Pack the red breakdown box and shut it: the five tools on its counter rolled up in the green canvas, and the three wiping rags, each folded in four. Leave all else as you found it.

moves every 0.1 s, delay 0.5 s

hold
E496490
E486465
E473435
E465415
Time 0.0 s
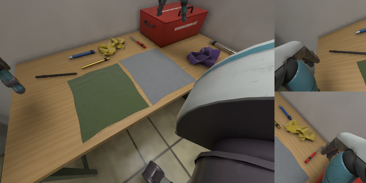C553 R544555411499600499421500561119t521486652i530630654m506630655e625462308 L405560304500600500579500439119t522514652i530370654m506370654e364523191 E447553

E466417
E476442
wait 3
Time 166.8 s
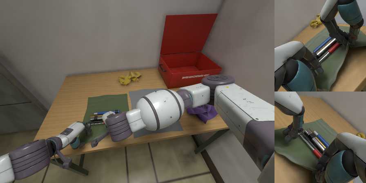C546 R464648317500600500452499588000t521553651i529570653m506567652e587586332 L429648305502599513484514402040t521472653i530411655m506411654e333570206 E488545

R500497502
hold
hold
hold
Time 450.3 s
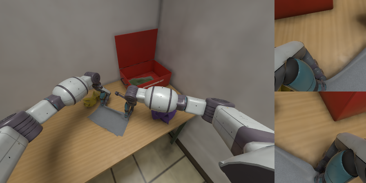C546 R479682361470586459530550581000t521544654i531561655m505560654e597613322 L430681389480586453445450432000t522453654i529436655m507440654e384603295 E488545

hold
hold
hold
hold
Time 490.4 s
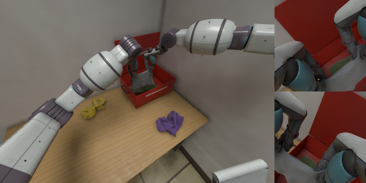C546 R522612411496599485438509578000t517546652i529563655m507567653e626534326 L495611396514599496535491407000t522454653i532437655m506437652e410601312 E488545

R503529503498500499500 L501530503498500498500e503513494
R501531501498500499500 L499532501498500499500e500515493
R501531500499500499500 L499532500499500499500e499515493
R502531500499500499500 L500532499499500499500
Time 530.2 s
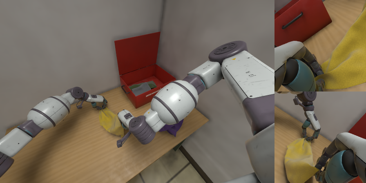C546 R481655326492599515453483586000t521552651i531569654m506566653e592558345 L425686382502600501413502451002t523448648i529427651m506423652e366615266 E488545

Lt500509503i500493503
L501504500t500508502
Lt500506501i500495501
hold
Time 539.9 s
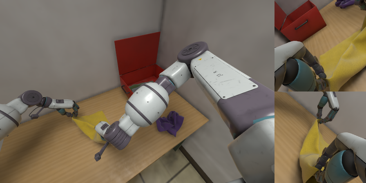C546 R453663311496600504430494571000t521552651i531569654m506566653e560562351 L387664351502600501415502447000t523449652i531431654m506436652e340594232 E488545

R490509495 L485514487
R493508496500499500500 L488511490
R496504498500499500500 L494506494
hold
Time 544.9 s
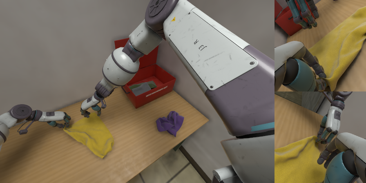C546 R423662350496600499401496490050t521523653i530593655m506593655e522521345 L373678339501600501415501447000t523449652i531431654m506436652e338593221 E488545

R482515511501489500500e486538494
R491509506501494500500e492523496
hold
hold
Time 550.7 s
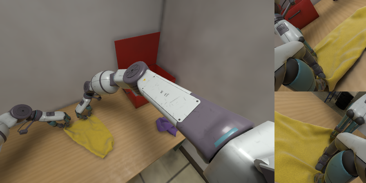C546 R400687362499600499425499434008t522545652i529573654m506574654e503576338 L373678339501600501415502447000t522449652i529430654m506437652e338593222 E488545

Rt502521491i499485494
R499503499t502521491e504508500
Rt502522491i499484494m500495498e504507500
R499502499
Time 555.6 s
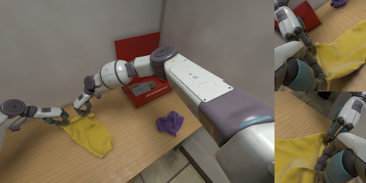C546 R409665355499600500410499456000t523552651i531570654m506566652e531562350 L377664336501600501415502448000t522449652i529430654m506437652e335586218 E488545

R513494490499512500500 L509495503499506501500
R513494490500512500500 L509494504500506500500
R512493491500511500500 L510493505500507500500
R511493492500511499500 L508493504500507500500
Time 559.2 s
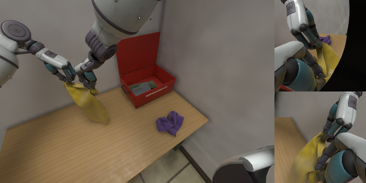C546 R441596351500600500411500546000t521553651i531570654m506563651e537458311 L405595362500600500400500506000t522449652i529430654m506437652e348578269 E488545

Re500500500
Re499501501
Re499499499
R500501500e497499498 L500500500
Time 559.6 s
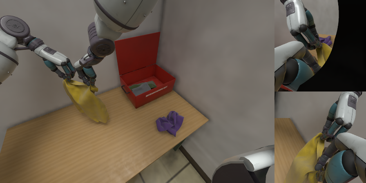C546 R441594353500600500411500546000t521553651i531570654m506563651e538459312 L405593363500600500400500506000t522449652i529430654m506437652e348577271 E488545

Re496499498
Re499499499
Re500498498
Re500500500
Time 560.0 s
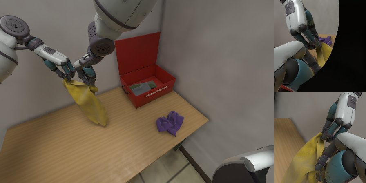C546 R441593353500600500411500546000t521553651i531570654m506563651e539458311 L405592363500600500400500506000t522449652i529430654m506437652e348577271 E488545

Re500499501
Re500501501
hold
hold
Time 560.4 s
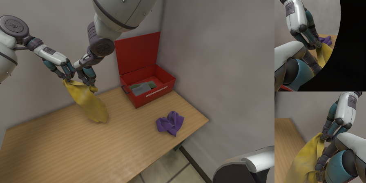C546 R441593352500600500411500546000t521553651i531570654m506563651e538457310 L405592362500600500400500506000t522449652i529430654m506437652e348577270 E488545

hold
hold
hold
hold
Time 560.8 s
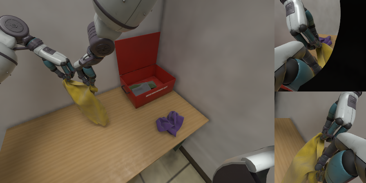C546 R441593352500600500411500546000t521553651i531570654m506563651e538458310 L405592362500600500400500506000t522449652i529430654m506437652e348577270 E488545

hold
hold
hold
hold
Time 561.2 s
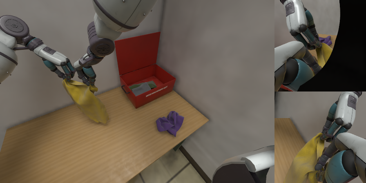C546 R441593353500600500411500546000t521553651i531570654m506563651e538458310 L405592363500600500400500506000t522449652i529430654m506437652e348577270 E488545

hold
hold
hold
hold
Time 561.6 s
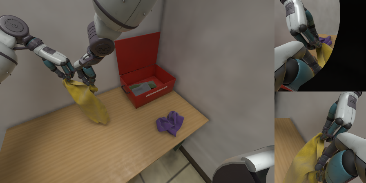C546 R441593353500600500411500546000t521553651i531570654m506563651e538458310 L405592363500600500400500506000t522449652i529430654m506437652e348577270 E488545

hold
hold
hold
hold
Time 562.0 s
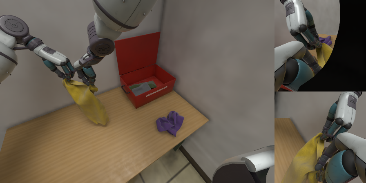C546 R441593353500600500411500546000t521553651i531570654m506563651e538458310 L405592363500600500400500506000t522449652i529430654m506437652e348577270 E488545

hold
hold
hold
hold
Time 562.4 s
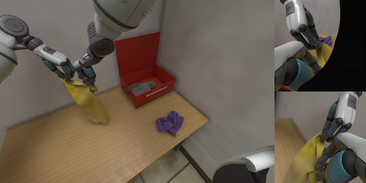C546 R441593353500600500411500546000t521553651i531570654m506563651e538458310 L405592363500600500400500506000t522449652i529430654m506437652e348577270 E488545

hold
hold
hold
hold
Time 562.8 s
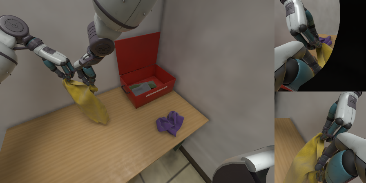C546 R441593353500600500411500546000t521553651i531570654m506563651e538458310 L405592363500600500400500506000t522449652i529430654m506437652e348577270 E488545

hold
hold
hold
hold
hold
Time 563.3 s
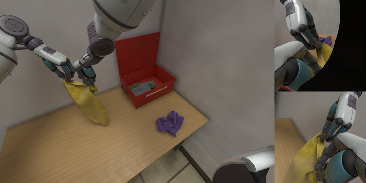C546 R441593353500600500411500546000t521553651i531570654m506563651e538458310 L405592363500600500400500506000t522449652i529430654m506437652e348577270 E488545

hold
hold
hold
R500503498501500499500e499501502 L500503499501500500500
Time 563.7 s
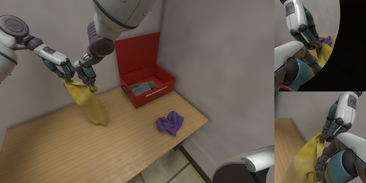C546 R441593353500600500411500546000t521553651i531570654m506563651e538458310 L405592363500600500400500506000t522449652i529430654m506437652e348577270 E488545

R500506497502500499500e501504505 L499506498502500499500
R499509496503500500500e509510514 L499509496503500499500
R498506497503500500500e520515519 L498505497504500499500
R499514494504501499500e529533536 L499513493504500499500
R497520490506500499500e533546545 L498521489506500498500
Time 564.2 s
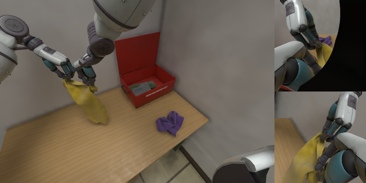C546 R441593353500600500411500546000t521553651i531570654m506563651e538458310 L405592363500600500400500506000t522449652i529430654m506437652e348577270 E488545

R497528484506500499500e528555548 L496529483506500498500
R494524481506500499500e514545535 L493526481506500498500
R492519479505500499500e505537525 L492519478
R492522474504500499500i498482493e498538524 L493523474503500499500
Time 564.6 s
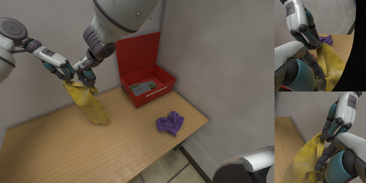C546 R440596352501600504411499546000t521553651i531570654m506563651e542461315 L404595362501600504400501506000t522449652i529430654m506437652e347578267 E488545

R493522473e496535521 L493521474
R494521475502500500500e494536519 L493520475502500499500
R494519476m500499500e492534516 L493519476502501499500
R494521475501500499500t504522491e490534516 L493521475
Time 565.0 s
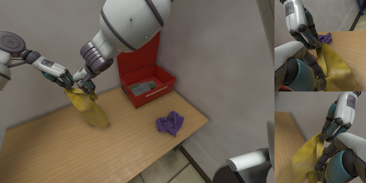C546 R439604346503599511411497546000t521553651i531570654m506563651e552479330 L403603356503599512400502506000t522449652i529430654m506437652e342582255 E488545

R493520475e491539516 L493521475
R493520475501500500500m500498499e491542515 L493519475
R493521476i500481493e493547515 L493520476
R494522477e489541512 L494522476
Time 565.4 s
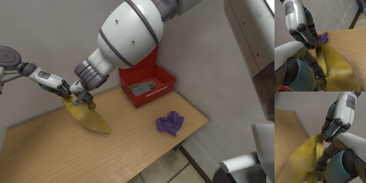C546 R436612337504599515411496546000t520553651i529570654m506563651e550493339 L400612347504599516400503506000t522449652i529430654m506437652e338583243 E488545

R494522477t504522490i499480492e485534508 L493522477
R494522477e487538507 L493521477
R493522476m501498499e488542507 L493521477
R494523477 L494522477
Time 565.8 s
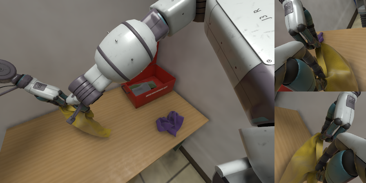C546 R434620327505599516411497546000t520554651i529571654m506562651e547508346 L398620337504598517400503507000t522449652i529430654m506437652e335581230 E488545

R494522478 L494522477
R494521478 L493521477
R493522477 L493522477
R494523477e484538500 L493522477
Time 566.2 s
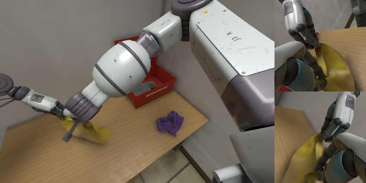C546 R431629317505598517411496546000t520554651i530570655m506562651e542524349 L395628328504598517400503507000t522449652i529430654m506437652e332577220 E488545

R494520480e490541499 L495519479
R496517484 L496516483500500500500
R498509490 L498509490
hold
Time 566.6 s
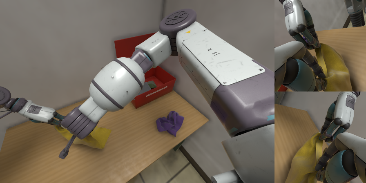C546 R428638308505598517411496546000t520554651i530570655m507562651e535536351 L392637318504598517400503507000t522449652i529430654m506437652e331572211 E488545

R500501499 L499502499
hold
hold
hold
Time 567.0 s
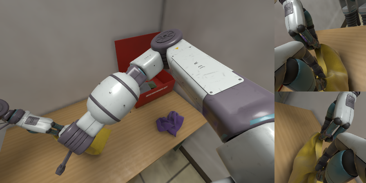C546 R426646300505598517411496546000t520554651i530570655m507562651e530550350 L390645310505598517400504507000t522449652i529430654m506437652e330567204 E488545

hold
L500499500
R500499500 L500498501
hold
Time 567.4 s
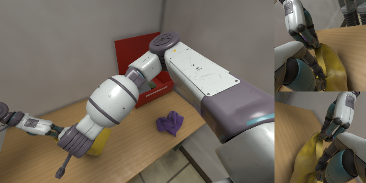C546 R426647299505598517411496546000t520554651i530570655m507562651e529552350 L390646309505598517400504507000t522449652i529430654m506437652e330566204 E488545

hold
hold
hold
hold
R501501505 L502501504
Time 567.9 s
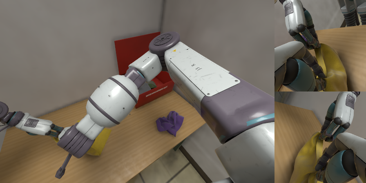C546 R426647299505598517411496546000t520554651i530570655m507562651e529552350 L390646309505598517400504507000t522449652i529430654m506437652e330566204 E488545

R503502510500499500500 L503502509
R505504516 L505504516500501500500
R506505520500499500500 L505505520
R506506521500499500500e521507504 L506506522500502500500
R506507522500498500500e526516503 L506507521500502501500
R505508520e524516502 L506508520
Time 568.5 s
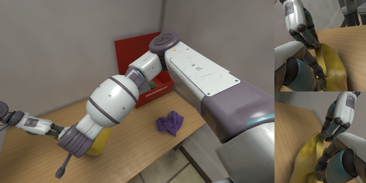C546 R426647300505598517411496546000t520554651i530570655m507562651e529551350 L390646310505598517400504507000t522449652i529430654m506437652e330567204 E488545

R505508520500499500500 L506508520501501501500
R505509519500499500500 L505510519500501501500
R505512519499498500500 L505512518500502501500
R505513519 L505513518499502501500
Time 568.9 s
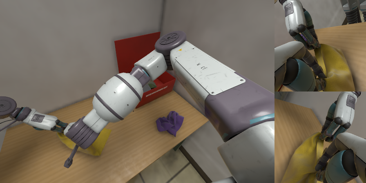C546 R428649307505598517410496544000t520554651i530570655m507562651e536552351 L392648317505598517400504508000t522449652i529430654m506437652e332575210 E488545

R505514518498499500500 L505513518
R505515517498499500500 L505514517499501501500
R505515516498499501500e511503500 L505515516498501501500
R505516516499499501500e510504500 L505516515498501501500
